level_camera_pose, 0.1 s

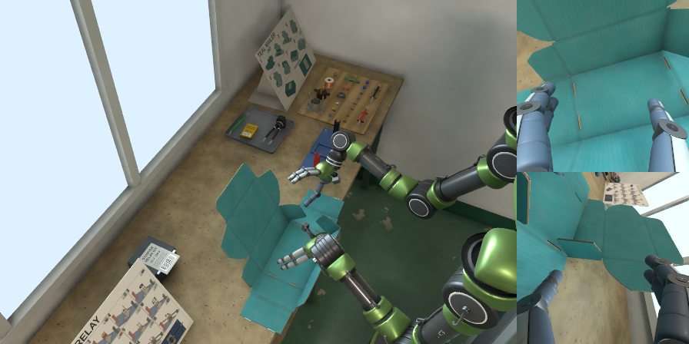R 149 1338 1104, -79 31 -52, -41 -91 8, 118, tips 0 -68 146, 12 67 147, -12 67 147. L 126 1359 863, -51 81 30, 69 18 70, 126, tips 0 75 146, 12 -74 147, -12 -73 147. Base. Camera 2243, 0 75 67, 100 0 0
R537834526421531448459409508118t500500500i500500500m500500500 L531840466449581530569518570126t500500500i500500500m500500500 B500500500

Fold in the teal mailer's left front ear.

R538832524414531459457413524119m500499500 L536834462443573538575527560126
